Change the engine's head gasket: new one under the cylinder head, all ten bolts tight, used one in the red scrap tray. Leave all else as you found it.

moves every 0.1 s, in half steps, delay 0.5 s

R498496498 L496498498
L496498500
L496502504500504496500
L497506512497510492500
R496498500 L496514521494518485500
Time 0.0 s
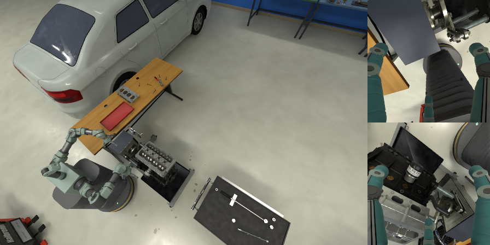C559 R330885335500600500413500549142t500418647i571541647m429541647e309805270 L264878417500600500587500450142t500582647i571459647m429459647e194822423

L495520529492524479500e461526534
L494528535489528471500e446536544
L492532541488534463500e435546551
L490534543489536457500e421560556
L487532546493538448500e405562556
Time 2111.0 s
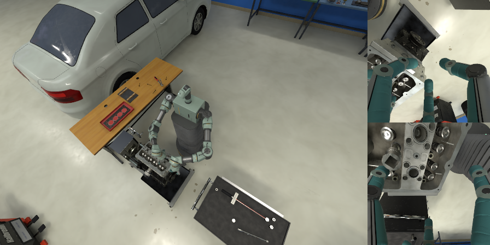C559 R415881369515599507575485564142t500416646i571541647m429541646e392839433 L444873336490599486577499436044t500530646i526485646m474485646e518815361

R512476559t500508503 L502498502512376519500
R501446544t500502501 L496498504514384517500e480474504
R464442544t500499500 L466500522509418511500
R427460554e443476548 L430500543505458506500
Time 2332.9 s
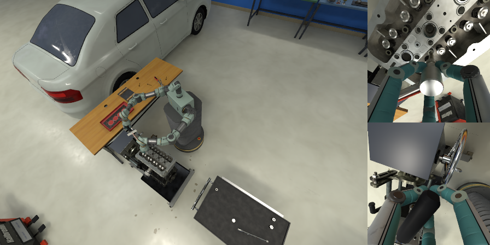C559 R297890467484597483574524563004t500490647i509505647m491505646e332844542 L364883389491599487562495422015t500521646i512495645m488494645e439832402

R504490500t499503499m501496499 L504506498
R502484500t499503499 L504500498
R504484500t499503499
Rt499503499 L506500499
R508492501t499503499m501496499
Rt499503499 L508500501
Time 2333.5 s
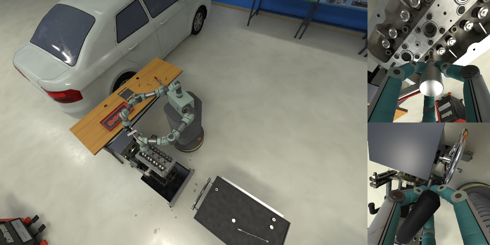C559 R297891467484597483574524563004t500490646i509505647m492505646e332845542 L363883389491599486562495422015t500521646i512495645m488494645e439832402

R506494503m500496499 L506500503
R504494504
R503494506 L502500504
R500494504t499502499 L500500504
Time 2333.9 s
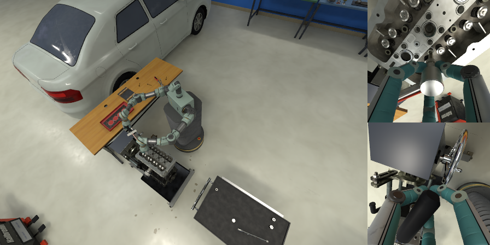C559 R297889467484597483574524563004t500490646i509505647m492505646e332844542 L363883388492599487562495422015t500521646i512495645m488494645e439832402

R498494502t499502499 L498500502
R498494500t499502499m501496499 L498500500
R500494498 L500500498
R502494496t499503499 L504500498500500500500
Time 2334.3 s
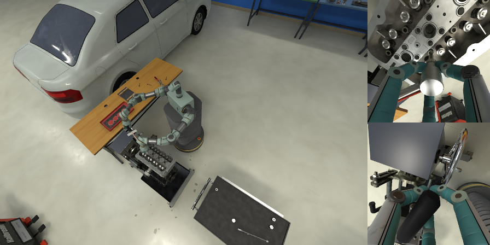C559 R297889467484597483574524563004t500490647i509505647m491505647e332844542 L364883389492599487562495422015t500521646i512495645m488494645e439832402

R506494497t499503499 L506500497
R508492499t499503499 L510500499
R510494503 L510500501t501466477
R509494505 L509502505t501466477
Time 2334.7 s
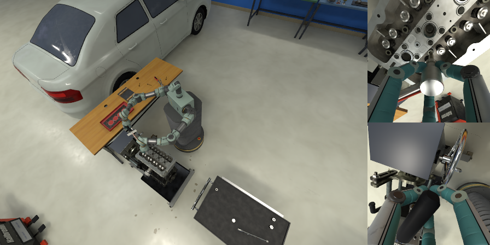C559 R297889467484597483574524563005t500490647i509505647m491505647e332844542 L363883389492599487563495422015t500521646i512495645m488494645e439832402

R505496506 L505500506t501466477
R501496506m502495499 L501500506t501466478
R498494504 L498500504t501465478
R498494502t499502498m502495498 L496500502t501465478
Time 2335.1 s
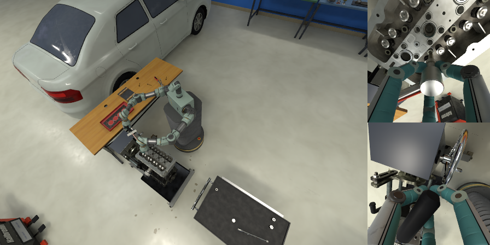C559 R297889467484597483574524563005t500490647i509505647m491505647e332844542 L364883388492599487562495422015t500521646i512495645m488494645e439832402

R500494500 L500502500t501465477
R502496498t499503498 L502504498t501465477
R504500498 L504508498t501465477
R504502498t499503499 L504510498t501465478
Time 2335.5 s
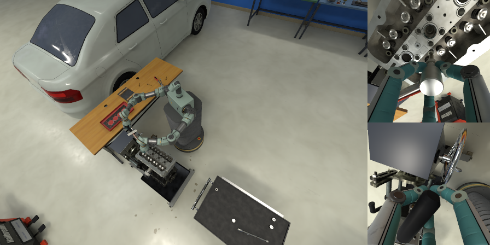C559 R297889467484597483574524563005t500490647i509505647m491506647e332844543 L364883389492599486563495422015t500521646i512495645m488494645e440832402

Rt499503499 Lt501466478
R502498498t499503499 Lt501466478
Rt499503499 Lt501466478
Rt499503499 Lt501466478
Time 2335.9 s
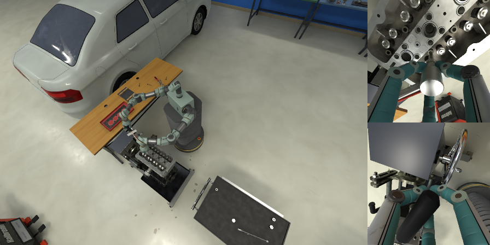C559 R297890467484597483574524563004t500490646i509505647m491505646e332844542 L364883389492599486563495422015t500521646i512495645m488494645e439832402

Rt499503499 L504510498t501466478
R504494500 Lt501466478
R504484502t499503498 L504500500t501466478
R506474503 L506490501t501466478
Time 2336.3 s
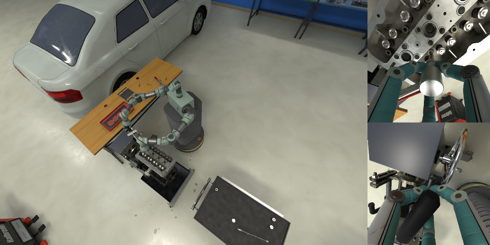C559 R297890467484597483574524563004t500490646i509505647m492505646e332845542 L363883389492599486563495422015t500521646i512495645m488494645e439832402

R506468503t499503498m500497499 L506482501t501466478
R507468505t499503499 L506474503t501465478
R507476507t499503499 L507474505t501465477
Rt499503499 Lt501465477
Rt499503499
Rt499503499
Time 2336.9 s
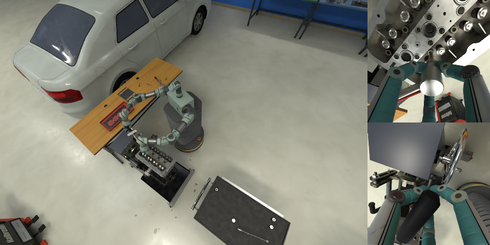C559 R297889467484597483574524563004t500490646i509505647m491505646e332843542 L364883389492599486563494422015t500521646i512495645m488495645e439832402

Rt499503499
Rt499503499
Rt499503499
Rt499503499m501496500
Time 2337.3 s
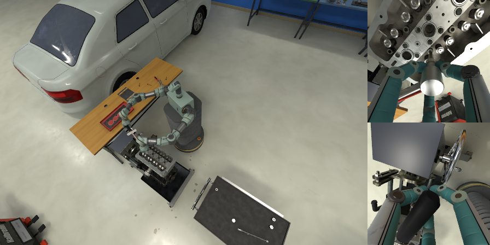C559 R298886467484597483574524563004t500490646i509505647m491505646e332842543 L364880389492599487563495422015t500521646i512495645m488494645e440830402

Rt499503499 L504494504
R502494504t499503499 L502498504
R502496504 L502502502
R502500504t499503498m502495498 L502506502
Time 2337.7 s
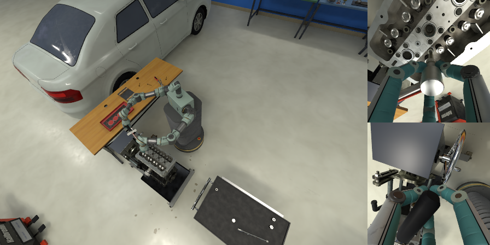C559 R297886467484597483574524563005t500490647i509505647m491506646e332842543 L364880389492599487562495422015t500521646i512495645m488494645e440830402

R502504502t499503498m503495498 L502506502500500502500
R502504502t499503498 L504506502
R502504502t499502499m503495498 L504504500
R502502500t499502499 L504504500
R502504500t499502499 L502506500
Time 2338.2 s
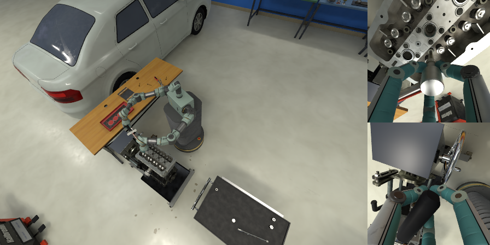C559 R297886467484597483574524563005t500490647i509505647m490506648e332842543 L364881389492599487562495422015t500521646i512495645m488494645e439830402

R502506500t499503499m503495498 L502508502
R502506502t499503499m502495497 L502506502
R504502502500500500500t499503499
hold
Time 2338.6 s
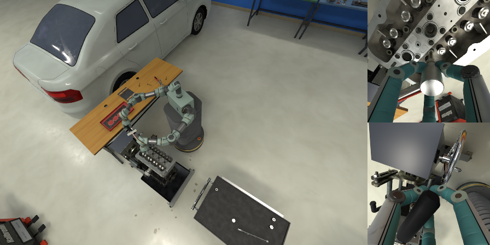C559 R297888467484597483574524563005t500490646i509505647m491506647e332843543 L364883389491599487562496422015t500521646i512495645m488494645e440832401

hold
R502494502500502500500
hold
Rm501495499
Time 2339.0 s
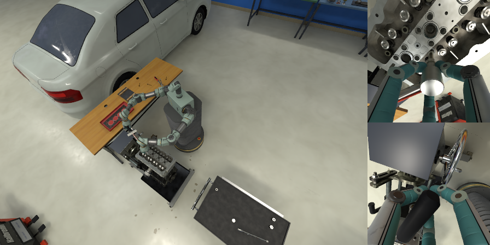C559 R297890467484597483574523563004t500490647i509505647m492505646e332844542 L363885389491599487563496422015t500521646i512495645m488495645e440833401

R509498505500502500500 L504496502500502500500
R524506518498508500500 L506498503498508500500
R541516530498514500500m501495500 L506498503494514501500
R556524540496520498500m500496500 L509498505492518503500
R567528545496522498500 L508498503492522501500
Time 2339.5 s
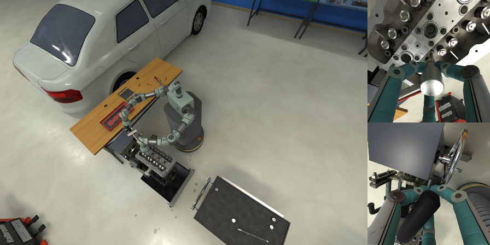C559 R297890467483597483574523563004t500490647i509505647m492505646e332844542 L363885389491599487563496422015t500521646i512495645m488494645e440833401

R577532548498526496500t499502498 L508498503494526501500
R590532549498528496500t499501499 L508498501496528498500
R598526548497530494500t500499500m500499499 L508498501498528496500
R605520547497530494500t500499501 L508498501498530496500
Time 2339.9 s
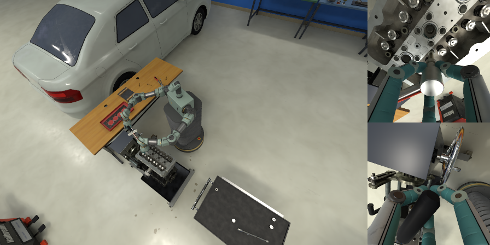C559 R301892470482597483577524559004t500490647i509505647m492504646e331846549 L364885389490598486558494419015t500521646i511495645m488494645e441834401

R607516545497532494500t500499501 L506498501495532494500
R611514541497532494500m499500500 L506496501496532496500
R612514535497532494500m500501500 L508496499496532496500
R614512528497532494500 L508496499498530496500
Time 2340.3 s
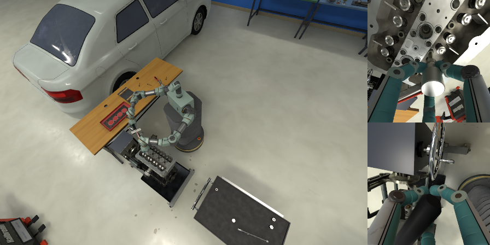C559 R312897477481597484584525548003t500491646i509505647m492503646e330847557 L364885389488598484547492412015t500521646i511495645m488494645e442835400

R615512524499532494500m500501501 L508496499497530494500
R618512518499532494500 L506496499497530494500
R618510512499530494500m499501501 L508496499496532496500
R619510508497530494500m500501500 L508496499496532496500
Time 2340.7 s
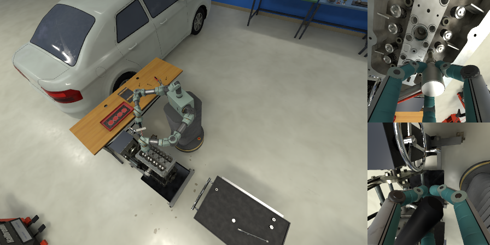C559 R332901485480597485593523528004t500490647i509505647m491503646e330845563 L364885389487598485528488405015t500521646i511495645m488494645e443836399

R617508502497532494500 L508496499496532496500
R618508498497532494500 L506496499497530494500
R618508492497532494500 L506496499498530496500
R613506488497530494500 L506496497498530496500
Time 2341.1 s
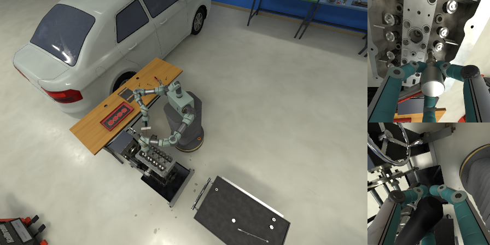C559 R351903489480597487597521510004t500490647i509505647m491504647e330841557 L365885389488598486509487401015t500521646i511495645m488494645e442837399

R599504486497526494500t500502499 L506496497498526496500
R581502486498522496500t500503499 L504496498498522496500
R561500488500516498500t500505498 L504496500498516498500
R545500491500512498500 L504496500498510500500
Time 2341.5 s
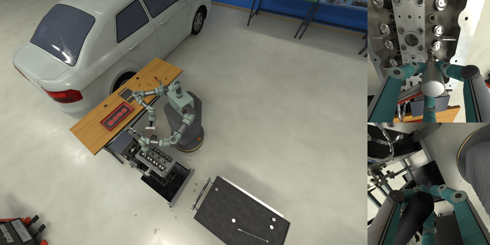C559 R369905489481598489598518493005t500489647i509505647m491505647e332837545 L365885389487598486493485401015t500521646i511495645m487495645e443838399

Rt500506498 L504496500498506500500t501466477i470527467m527520477
Rt500507498
Rt500507497
Rt500507497
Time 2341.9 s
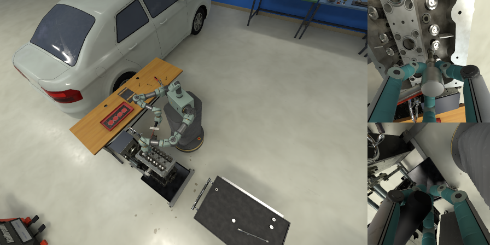C559 R385906487482598490596515478007t500486648i509505647m491505647e338833527 L365885389488598487477484404015t500521646i511494645m487495645e443839399

Rt500507497
R502496502500498502500 L504496500500498500500
R486496505500494502500t500507498 L502496500500494500500
R471492509500490504500e478514540 L500496500500490498500
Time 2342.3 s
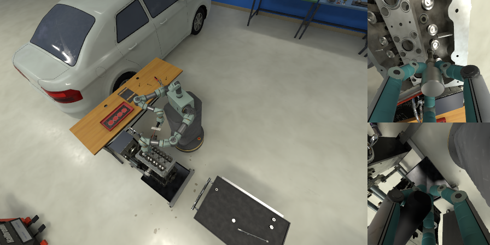C559 R390907486483598491595514473006t500487648i509505647m491505647e340832522 L365885389488598487472483406015t500521645i511494645m487495645e443839399

R459486512500488504500t500506498 L498494502500486498500
R461478514500488504500 L498490502500486498500
R475466511t500502499 L500484504
R491458509t500498500 L502476504
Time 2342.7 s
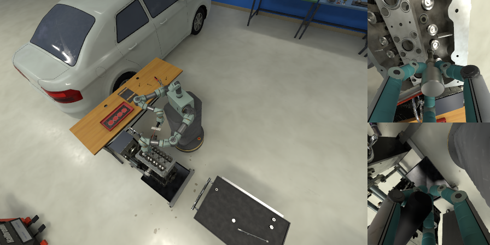C559 R390907486483598491595514473005t500489647i509505647m491505647e340832522 L365885389488598487472484405015t500521645i511494645m487495645e443839399

R503456508t500496501 L505468506
R499460508500498500500 L507468505498498500500
R483468510500494500500t500498501m500497499 L505474506498492500500
R461478512500490502500m501496499 L503482506500488502500
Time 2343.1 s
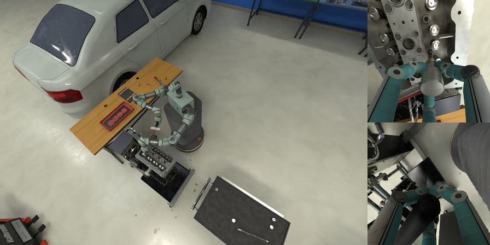C559 R384905488483598490597515480002t500494645i509506647m491506647e337833529 L365885389490599486479484404015t500521645i511495645m487494645e441838400

R443484512500486504500m501495499 L501488506502484502500i470527467m527520477
R431488511500482504500 L501492506502480504500
R421488510502478504500t500503499m501494499 L500494504502478504500
R410486507502476504500t500504498m501494498 L500494504502474504500
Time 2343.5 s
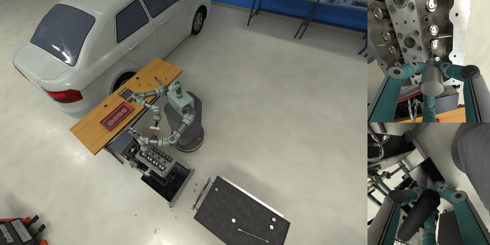C559 R383898489482598490597516482007t500488647i509505647m491508647e337827532 L365881389490598486480484403015t500521645i511495645m487494645e441836400

R400486504502472504500m501494498e483540584 L500494504502472504500
R391482497503470506500t500505498m501493498e486542576 L500494504502470504500
R383482492503468506500t500505498 L502494504503468506500
R376478485503466506500 L502494502503466506500
